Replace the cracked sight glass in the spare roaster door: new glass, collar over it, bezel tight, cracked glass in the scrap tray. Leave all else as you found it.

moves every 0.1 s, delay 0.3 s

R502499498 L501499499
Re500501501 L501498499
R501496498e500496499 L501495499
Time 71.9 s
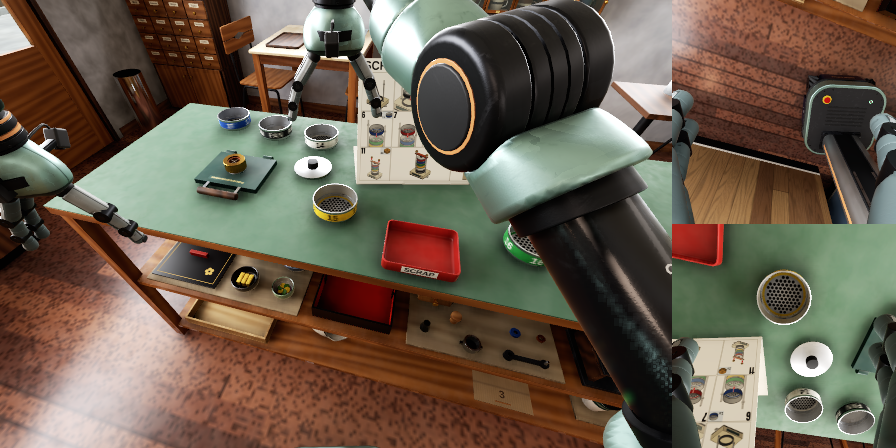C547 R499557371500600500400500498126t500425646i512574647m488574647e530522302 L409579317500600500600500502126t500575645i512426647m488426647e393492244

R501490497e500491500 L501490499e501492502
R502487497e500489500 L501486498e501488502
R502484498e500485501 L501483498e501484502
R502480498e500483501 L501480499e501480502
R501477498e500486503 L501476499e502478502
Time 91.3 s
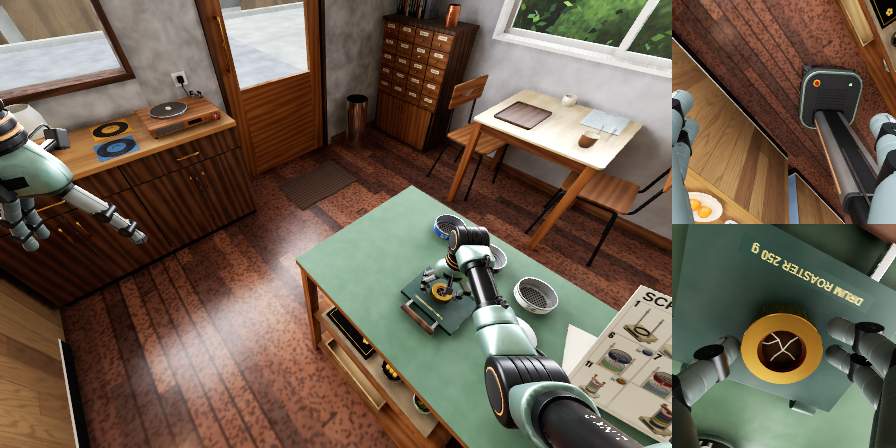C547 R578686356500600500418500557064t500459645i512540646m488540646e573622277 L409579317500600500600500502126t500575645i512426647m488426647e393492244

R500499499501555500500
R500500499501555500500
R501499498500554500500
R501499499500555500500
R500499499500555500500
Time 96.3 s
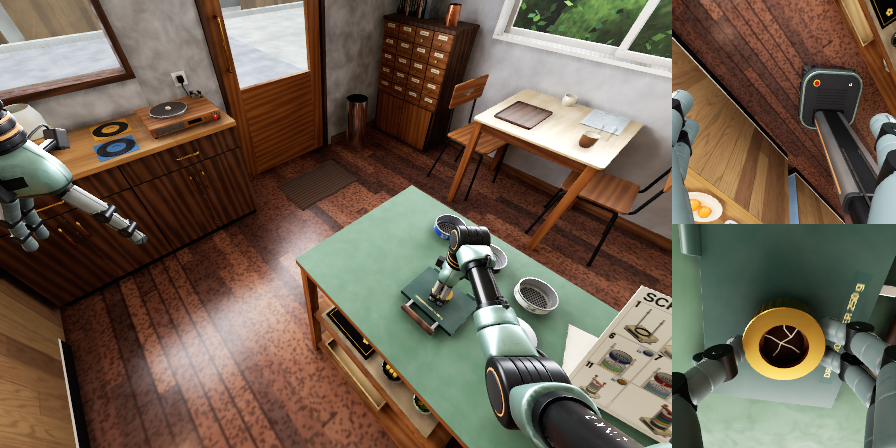C547 R578686356500600501464500407051t500464646i512533646m488532646e573622276 L409579316500600500600500502126t500575645i512426647m488426647e393492243

Rt500496500i500505500m500506500
hold
R500499499500504500500t500498500
R500499499500523501500m500502500
R500499499500544501500
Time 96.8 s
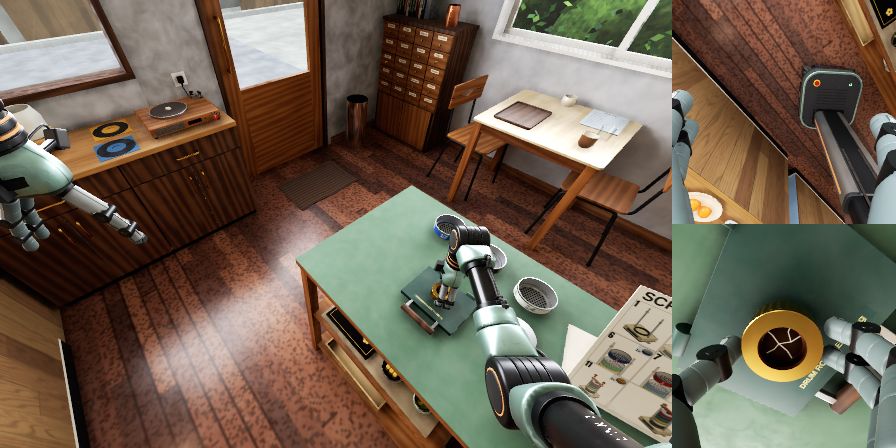C547 R578686356501600500473501404061t500460645i512539646m488537646e573622277 L409579317500600500600500502126t500575645i512426647m488426647e393492244

R501500499500553500500
R500500499500554500500
R500499499500556500500
R500499499500556500500
R500499499500555500500
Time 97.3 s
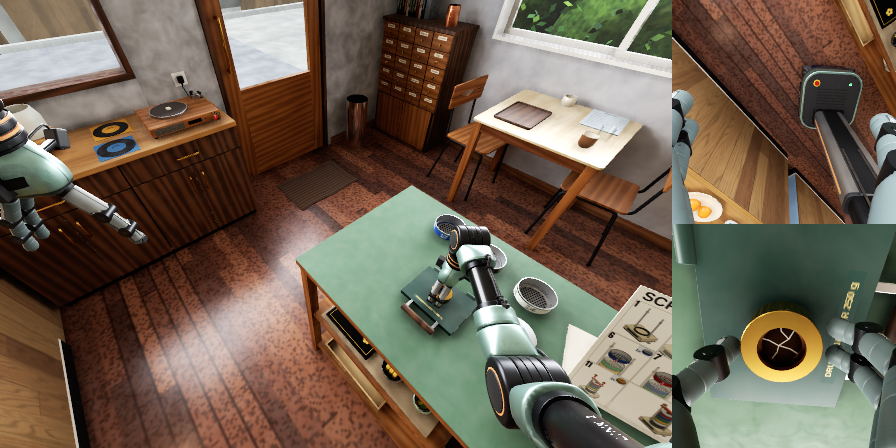C547 R578686356500600500420500440064t500459645i512540646m488540646e573622277 L409579317500600500600500502126t500575645i512426647m488426647e393492244

R500499499500555500500
R501499499500555500500
R501499499500555500500
R500499499501555500500
R500499499501556500500
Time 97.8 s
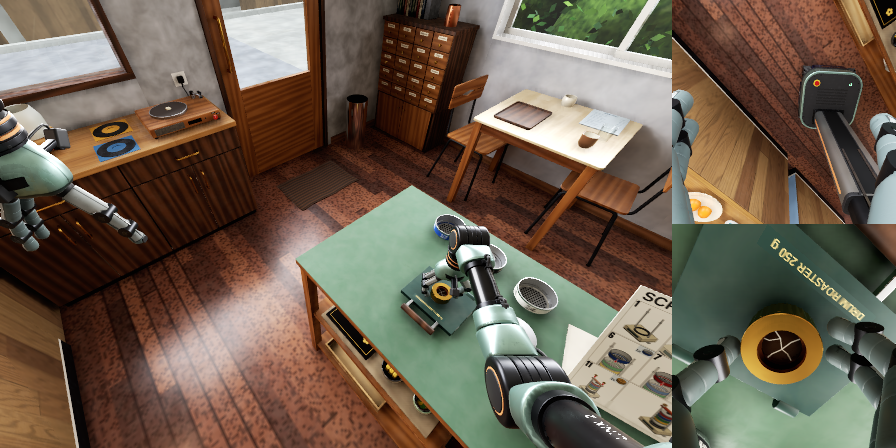C547 R578686356500600500412500548064t500459645i512540646m488540646e573622277 L409579317500600500600500502126t500575645i512426647m488426647e393492244

R500499499500554500500
R501499499500554500500
R500499499500555500500
R500499499500555500500
R500499499500556500500
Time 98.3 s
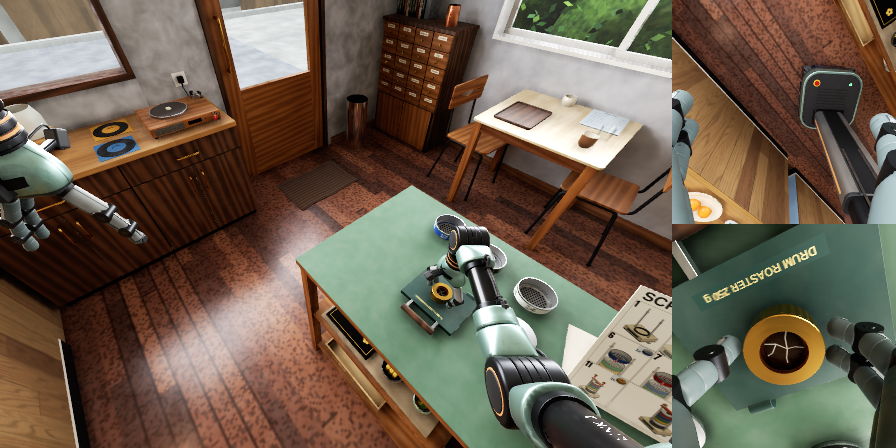C547 R578686357500600500487500599064t500459645i512540646m488540646e572622277 L409579317500600500600500502126t500575645i512426647m488426647e393492244

R501499499501555500500
R501499499501554500500
R500499499500556500500
R500499499500556501500
R500499499501555500500
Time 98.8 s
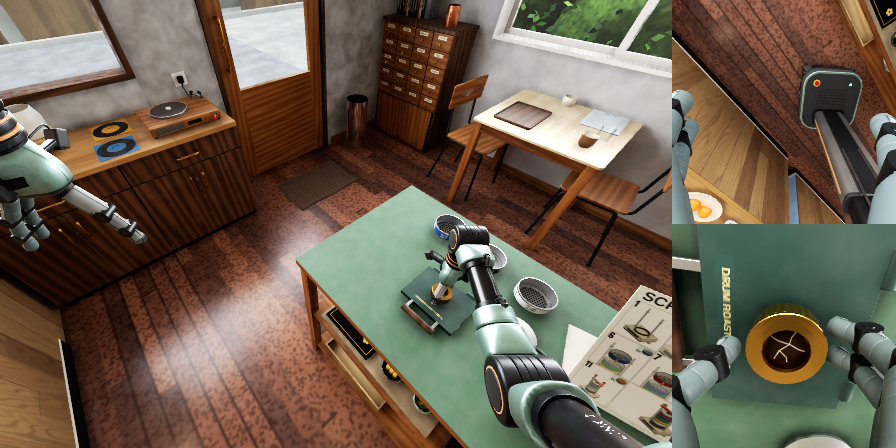C547 R578686356500600500578500562064t500459645i512540646m488540646e573622277 L409579317500600500600500502126t500575645i512426647m488426647e393492244

R501500499500555500500
R500499499500554500500
R501498499500554500500
R500499498500555500500t500504500i500496500m500496500
R500499499500556500500t500510500i500495500m500495500
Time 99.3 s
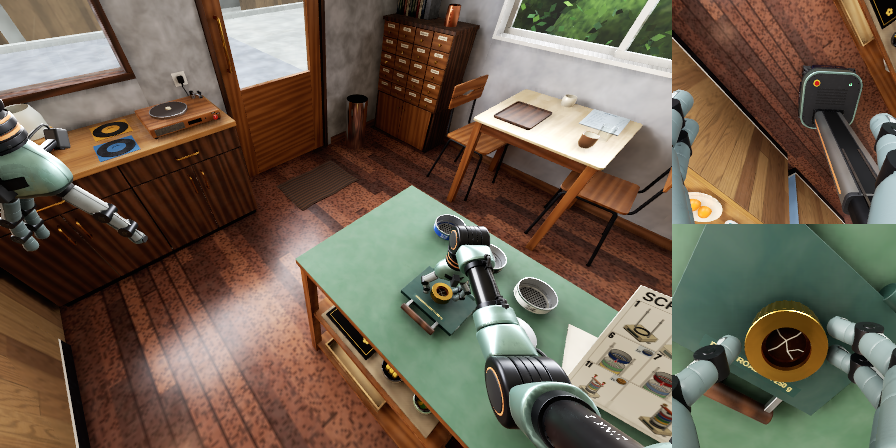C547 R578686357500600500593500463064t500459645i512540646m488540646e573622277 L409579317500600500600500502126t500575645i512426647m488426647e393492244

R500499499501551500500t500505500i500495500m500495500
R500499499501532500500t500505500i500495500m500495500
Rt500499500i500495500m500495500
R501499499500498500500i500501500m500495500
R501499499500490500500t500513498i500492499m500492499
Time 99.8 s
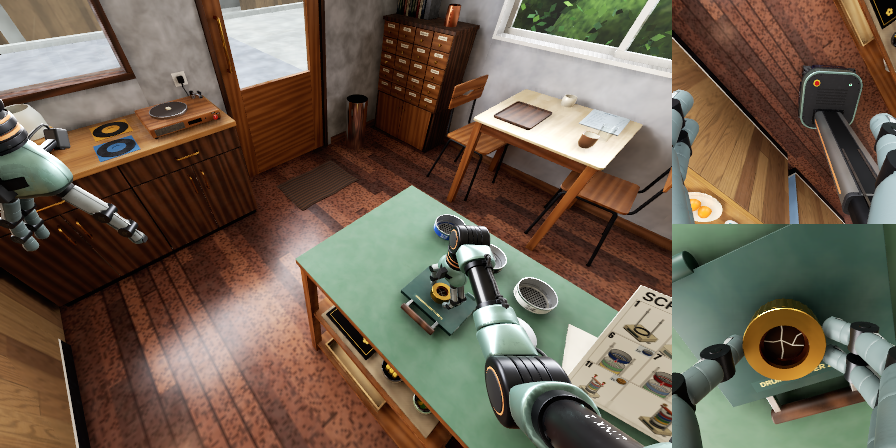C547 R577686356500600501523501403054t500464646i512535646m488535646e573622276 L409579317500600500600500502126t500575645i512426647m488426647e393492244

R501499499500472500500t500526493i500483496m500485496
R501499499500455500500t500535487i500475493m500478493
R501498499500447500500t500532488m500477493
R501498499500446500500i500474493m500476493
R501498499500446500500t500530490i500475494m500477494
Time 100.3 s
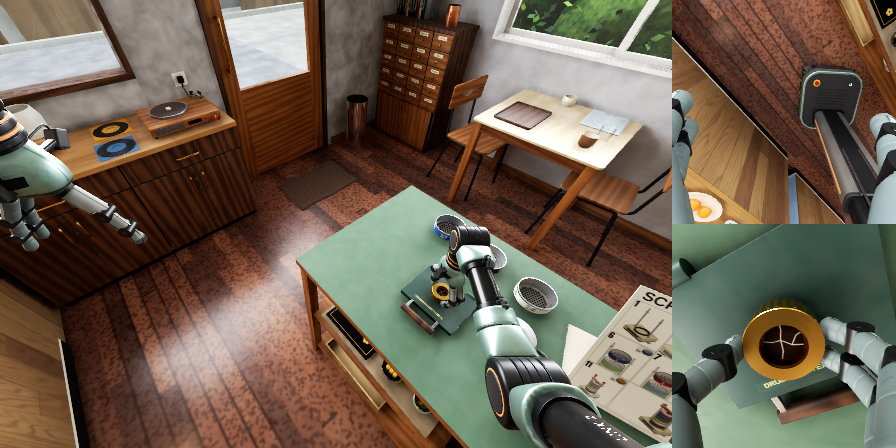C547 R578686356500600501547500412049t500466645i512533646m488531646e573622277 L409579317500600500600500502126t500575645i512426647m488426647e393492244

R501498500500445500500i500476494
R500498500500446500500t500529490m500478494
R500498500501446500500t500528491
R500498500501446500500i500477494
R499498500500446500500
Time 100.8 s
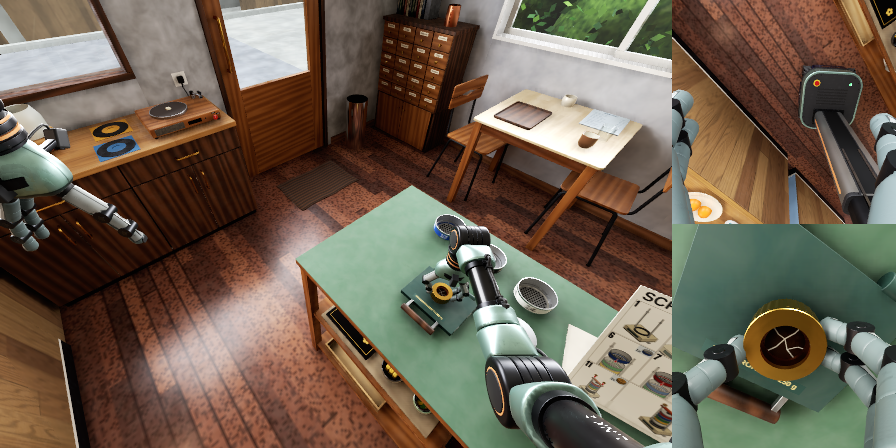C547 R578686356500600499600500495049t500467645i512533646m488532646e573622277 L409579317500600500600500502126t500575645i512426647m488426647e393492244

R499498501500445500500
R499498500500445501500
R498498500500445501500
R498498500500446500500
R497498500500446500500
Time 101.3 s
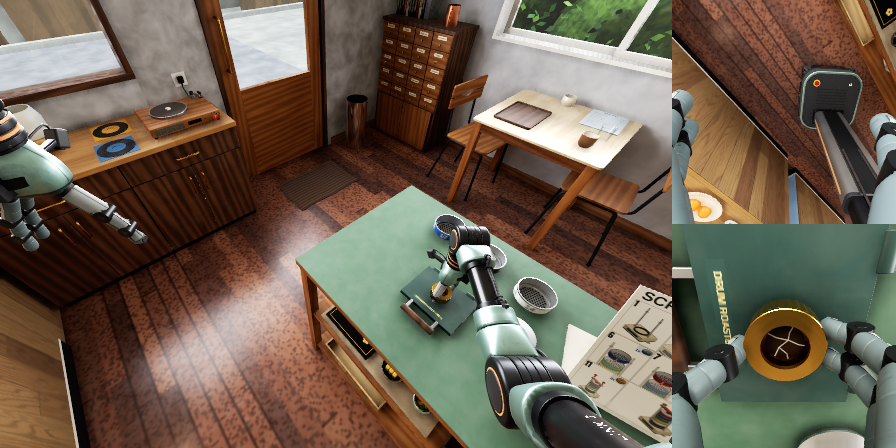C547 R578686356500600500548500588049t500467645i512533646m488532646e573622277 L409579317500600500600500502126t500575645i512426647m488426647e393492244

R497498499500445500500
R497498499500446501500
R497498499500445501500
R497498498500446500500
R497498498500447500500
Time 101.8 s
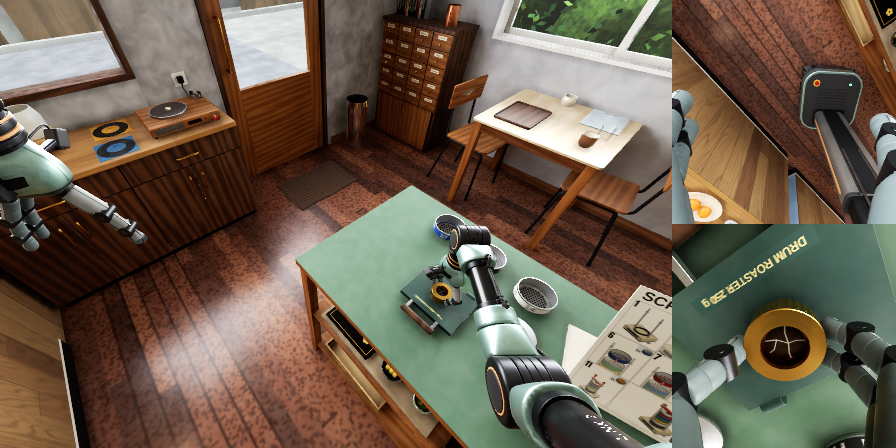C547 R578686356501600500459500591049t500467645i512533646m488532646e573622277 L408579317500600500600500502126t500575645i512426647m488426647e393492244

R497498498499445500500
R497498497499446500500
R497498497500446500500
R498498497500446500500t500528491m500479494
R498498496500445500500
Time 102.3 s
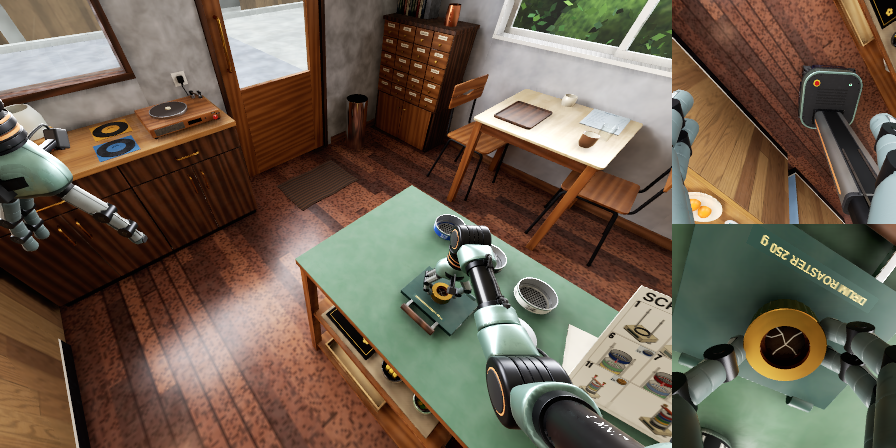C547 R578686357500600500400500501049t500467645i512533646m488531646e573622277 L409579316500600500600500502126t500575645i512426647m488426647e393492243

R499498496500446500500t500521494i500483496m500484496
R499498497499446500500t500507499i500494499m500495499
R500498497499449499500t500499500i500501500m500501500
R500498497500469499500t500498500i500502500m500502500
Rt500498500i500503500m500504500
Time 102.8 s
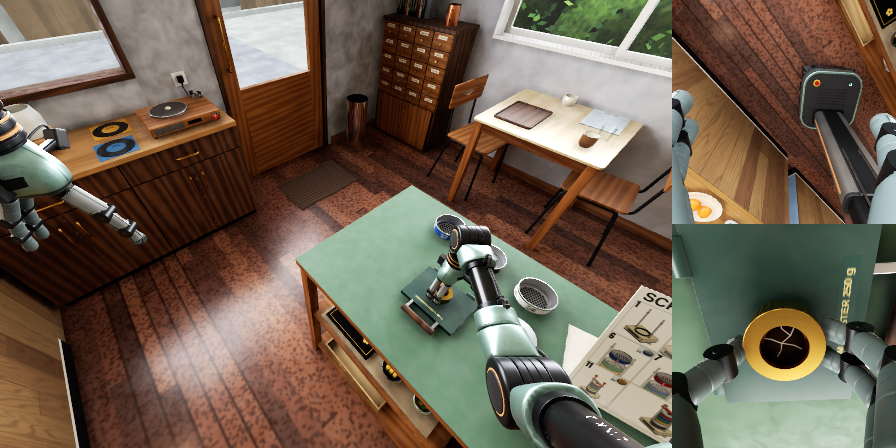C547 R578686356500600500447500415050t500466645i512533646m488531646e573622276 L409579316500600500600500502126t500575645i512426647m488426647e393492243

Rt500498500i500505500m500504500
R500500499500500501500t500496500i500505500m500506500
Rt500496500m500505500
hold
R500499499500504500500t500499500
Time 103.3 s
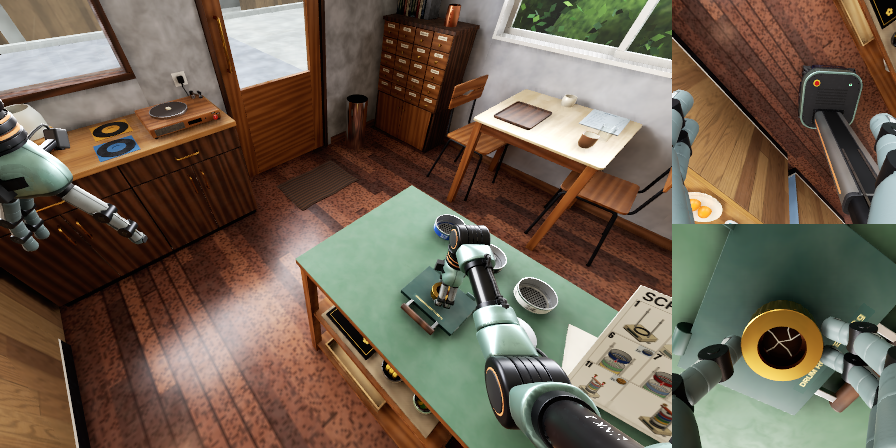C547 R578685356500600500472500404058t500461645i512537646m488535646e573622277 L409579317500600500600500502126t500575645i512426647m488426647e393492244

R500499499500523500500
R500499499501544500500t500501500
R501499499501553500500
R501500499500555500500
R500500499500554500500
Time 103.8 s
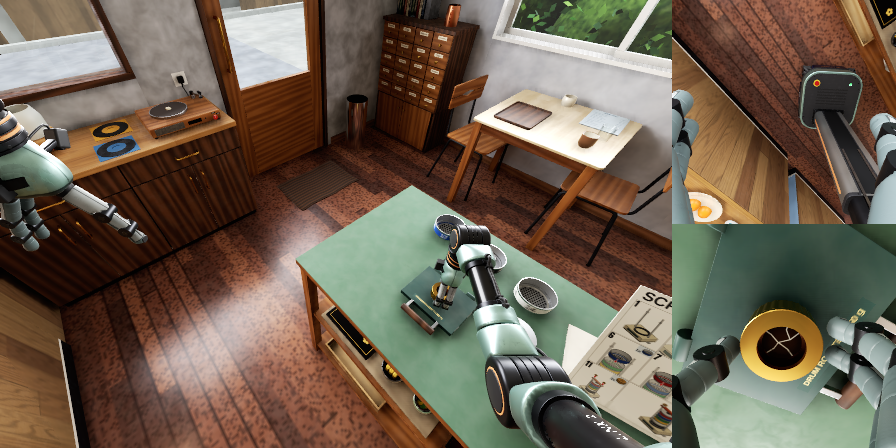C547 R578686356500600500451500413064t500458645i512539646m488539646e573622277 L409579317500600500600500502126t500575645i512426647m488426647e393492244

R500499499500556500500
R500499499500555500500
R501499499500555500500
R500499499500554500500
R500499499500554500500
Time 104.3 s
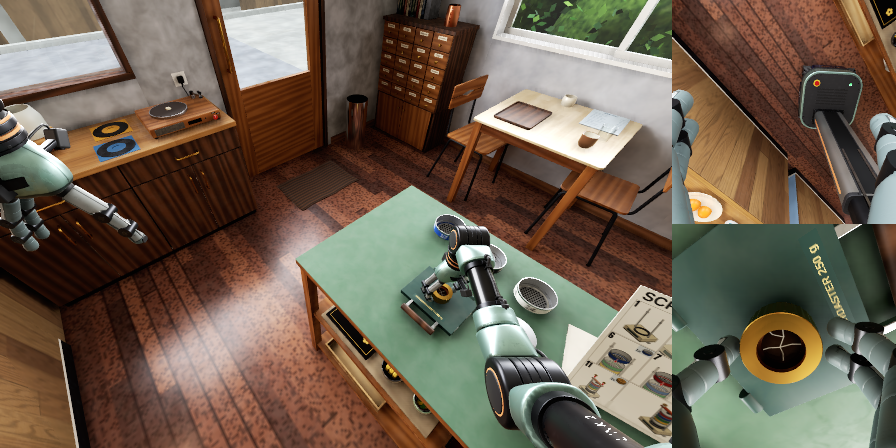C547 R578686356501600500400501499064t500459645i512539646m488540646e572622277 L409579317500600500600500502126t500575645i512426647m488426647e393492244

R500499499501554501500
R501499499501556500500
R501499499500555500500
R500499499500555500500
R500499499500555500500
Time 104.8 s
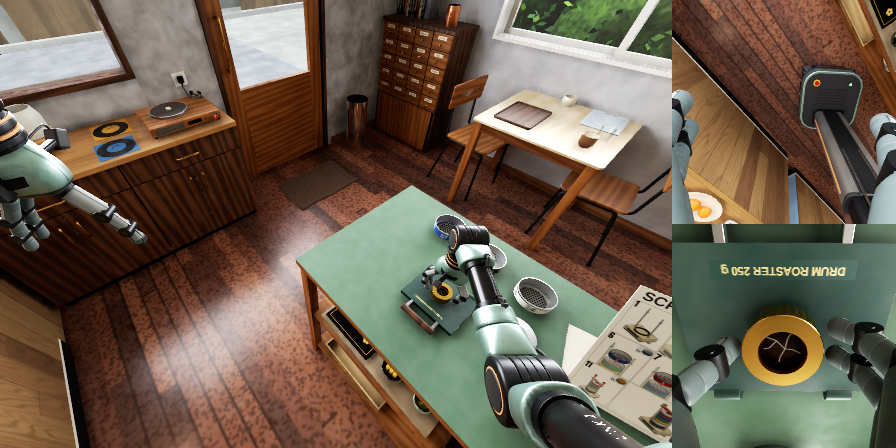C547 R578686356500600500448500585064t500459645i512539646m488540646e573622277 L409579317500600500600500502126t500575645i512426647m488426647e393492244

R500499499500554500500
R500499499501555500500
R501499499501556500500
R501499499500556501500
R501499499500555501500
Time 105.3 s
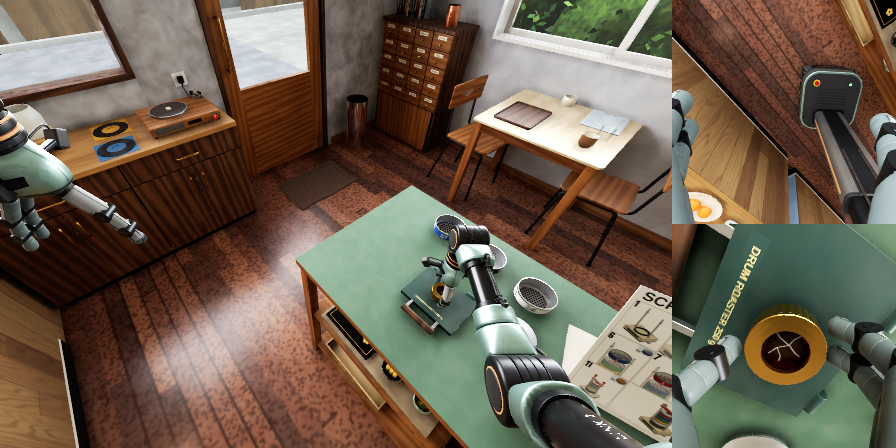C547 R578686356500600500556500583064t500459645i512539646m488540646e572622277 L409579317500600500600500502126t500575645i512426647m488426647e393492244

R500499499500555500500
R500499499500556500500
R500499499500556500500
R500499499500555500500
R500499499500555500500
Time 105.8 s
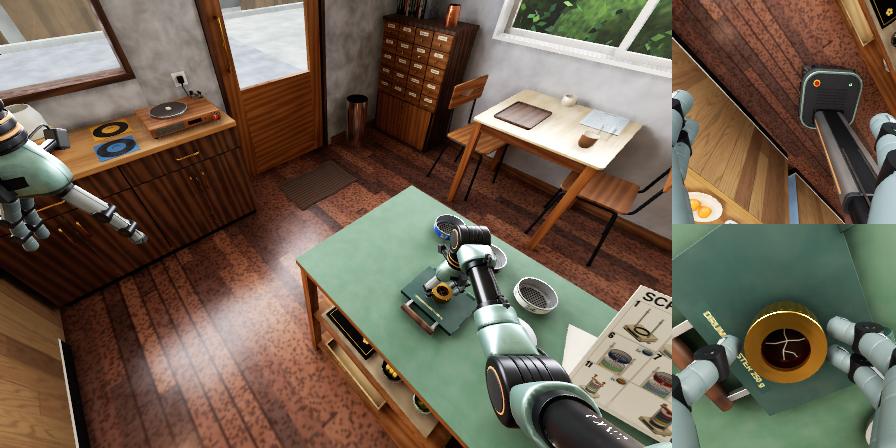C547 R578686356500600500600500493064t500459645i512539646m488540646e573622277 L409579317500600500600500502126t500575645i512426647m488426647e393492244

R500499499500554500500t500504500i500496500m500496500
R501499499500555500500t500510500i500495500m500495500
R501499499500551500500t500505500i500495500
R500499499500532500500t500505500i500495500m500495500
Rt500499500i500495500m500495500
